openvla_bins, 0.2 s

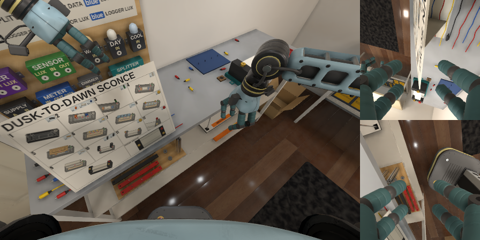R 176 -1 500, -10 60 80, 34 77 -54, 34, tips 19 -25 131, 19 25 131, -19 25 131, -19 -25 130. L -216 -152 381, 50 42 75, -60 -46 66, 45, tips 19 30 131, 19 -30 131, -19 -30 131, -19 30 131. Base. Head 0 55. Camera 1363, 0 -57 -82

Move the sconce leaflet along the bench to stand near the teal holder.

127 127 129 128 128 128 77 128 128 128 128 128 128 128 128 128 128 128 128 127 127 129 128 128 128 102 128 128 128 128 128 128 128 128 128 128 128 128 114 146 128 128 128
